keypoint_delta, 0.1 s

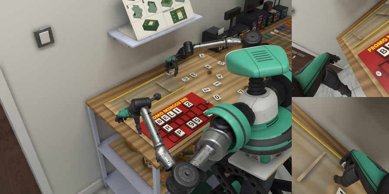R 109 980 1478, -1 100 0, -71 0 71, 25, tips 15 19 124, 15 75 125, 6 43 74, -10 41 66, -21 39 59. L -107 917 965, 0 100 -1, 64 -1 -77, 96, tips 15 12 123, 21 -106 124, 4 -106 125, -13 -107 122, -28 -104 102. Base. Camera 1898, -3 62 79, 100 5 0

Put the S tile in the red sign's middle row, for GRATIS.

R499506550490500499507500501t500500500m500500500r500500500l500500500 L500500500 B500500500
